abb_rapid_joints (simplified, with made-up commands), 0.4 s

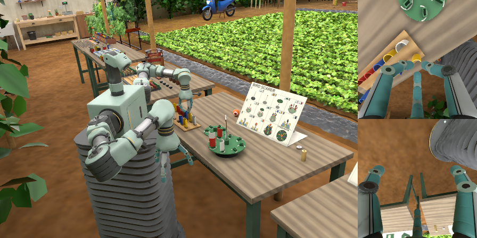R joints 102 61 -77 125 -121 134 107, 367 -290 277, 1 0 -100, -1 100 0, 142, tips 0 -82 147, 71 41 147, -71 41 147. L joints 79 115 -83 126 -120 102 -74, 198 535 147, 0 0 -100, 58 -82 0, 19, tips 0 18 147, 15 -9 147, -15 -9 147. Torso joints 318. Base. Camera 744 -1220 942, -30 86 -42, 95 29 -9
T_ROB_R: MoveAbsJ [101.9,61.5,-76.7,125.4,-121.0,133.7,107.2], v10, fine, tool0;
T_ROB_R: g_MoveTo 142.1;
T_ROB_R: Set_thumb [0.0,-81.8,146.7];
T_ROB_R: Set_index [70.7,40.8,146.7];
T_ROB_R: Set_middle [-70.7,40.8,146.7];
T_ROB_L: MoveAbsJ [78.9,114.7,-83.2,126.3,-120.0,101.8,-74.4], v10, fine, tool0;
T_ROB_L: g_MoveTo 19.5;
T_ROB_L: Set_thumb [0.0,18.0,146.6];
T_ROB_L: Set_index [15.4,-9.0,146.8];
T_ROB_L: Set_middle [-15.0,-8.7,146.7];
Set_torso [317.6];
Set_base [0.0,0.0,0.0];

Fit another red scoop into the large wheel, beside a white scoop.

T_ROB_R: MoveAbsJ [101.3,61.5,-76.7,125.7,-121.2,133.1,107.6], v10, fine, tool0;
T_ROB_L: MoveAbsJ [80.1,121.5,-88.3,108.8,-117.5,98.1,-88.8], v300, fine, tool0;
T_ROB_L: g_MoveTo 19.9;
T_ROB_L: Set_thumb [0.0,18.1,146.6];
T_ROB_L: Set_index [15.7,-9.2,146.9];
T_ROB_L: Set_middle [-15.3,-8.8,146.9];
Set_torso [322.0];
